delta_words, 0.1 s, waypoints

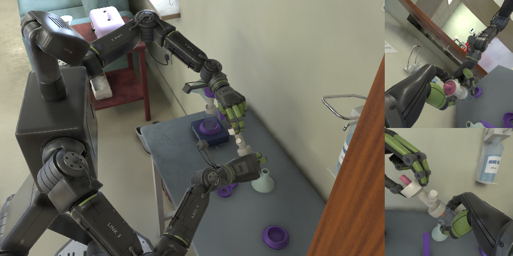R 184 922 842, 28 71 65, 90 -43 7, 44, tips 15 17 124, 23 76 125, 6 76 125, -10 42 56, -22 42 51. L 139 836 910, 35 77 -53, -19 61 76, 37, tips 15 -21 124, 23 -74 125, 6 -72 125, -10 -43 56, -22 -42 51. Base. Camera 1095, 0 68 74, 100 0 0

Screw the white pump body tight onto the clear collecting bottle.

R right 1 up 1 tipnear 1 ccw 1 tipleft 1 close 14t504536489i498481496m500483495r500500500l500500500 L right 1 near 1 tipaway 2 cw 4 tipright 2 close 15t501477494i499513497m500512496r500501500l501500500 B501501500
